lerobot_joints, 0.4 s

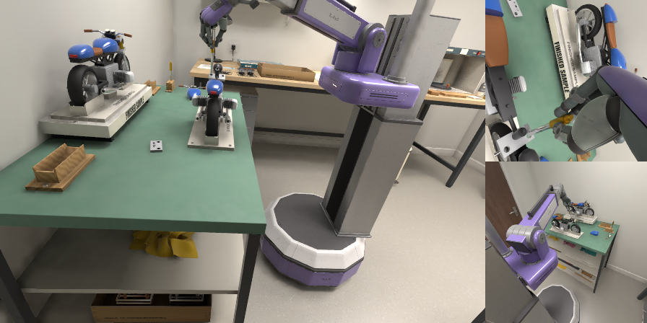R joints -19 105 58 -13 -76 -19, 633 146 1129, 1 -42 -91, 86 46 -21, 5, tips 15 37 122, 24 56 121, 6 57 122, -8 29 64, -17 31 57. Torso joints 703. Base. Camera 596 1099 1201, -10 -87 -48, -99 6 11
{"j1.pos": -18.6, "j2.pos": 104.8, "j3.pos": 57.6, "j4.pos": -13.4, "j5.pos": -75.7, "j6.pos": -19.1, "grip.pos": 5, "thumb_x.pos": 14.7, "thumb_y.pos": 36.9, "thumb_z.pos": 121.7, "index_x.pos": 23.5, "index_y.pos": 55.9, "index_z.pos": 121.4, "middle_x.pos": 5.8, "middle_y.pos": 57.0, "middle_z.pos": 122.4, "ring_x.pos": -7.7, "ring_y.pos": 29.4, "ring_z.pos": 64.4, "little_x.pos": -16.8, "little_y.pos": 31.1, "little_z.pos": 56.9, "t1.pos": 702.8, "forward.pos": 0.0, "left.pos": 0.0, "turn_left.pos": 0.0}

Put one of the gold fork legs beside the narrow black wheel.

{"j1.pos": -19.3, "j2.pos": 104.1, "j3.pos": 39.6, "j4.pos": -15.2, "j5.pos": -72.1, "j6.pos": -18.9, "grip.pos": 0, "thumb_x.pos": 14.7, "thumb_y.pos": 43.9, "thumb_z.pos": 119.2, "index_x.pos": 23.2, "index_y.pos": 54.2, "index_z.pos": 120.9, "middle_x.pos": 5.7, "middle_y.pos": 52.9, "middle_z.pos": 120.3, "ring_x.pos": -8.0, "ring_y.pos": 29.8, "ring_z.pos": 63.6, "little_x.pos": -16.3, "little_y.pos": 31.1, "little_z.pos": 59.4, "t1.pos": 702.8, "forward.pos": 0.0, "left.pos": 0.1, "turn_left.pos": 0.0}
